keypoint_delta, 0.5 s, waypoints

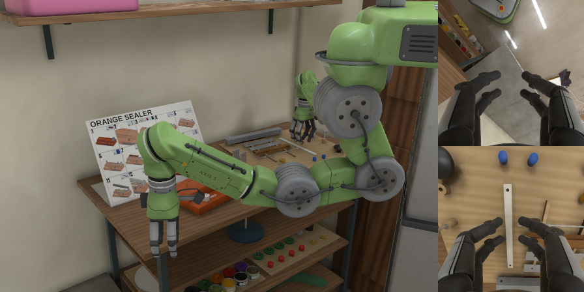R 356 658 1663, 0 100 -2, -84 -1 -55, 25, tips 18 -21 147, 18 20 147, -18 21 146, -18 -21 146. L -126 571 788, 0 100 0, 2 0 -100, 35, tips 18 25 147, 18 -25 147, -18 -25 147, -18 25 147. Base. Camera 716, 0 38 92, 100 1 0

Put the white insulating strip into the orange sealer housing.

R503505504504500506496501502t500499500i500500500m500501500r500499500 L500500499499501496499501505t500501500i500500500m500500500r500500500 B500500500
